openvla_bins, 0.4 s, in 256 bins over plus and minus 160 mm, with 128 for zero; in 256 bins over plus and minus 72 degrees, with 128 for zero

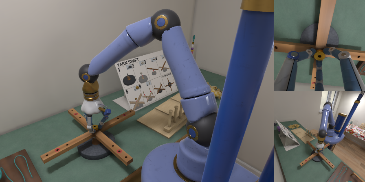R -182 157 859, -1 88 47, -93 17 -33, 25, tips 0 -20 145, 18 10 146, -18 10 145. Base. Camera 1471, 1 -88 -47

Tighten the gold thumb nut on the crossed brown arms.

128 129 127 127 200 165 18 128 128 128 128 128 128 128 128 128 128 128 128
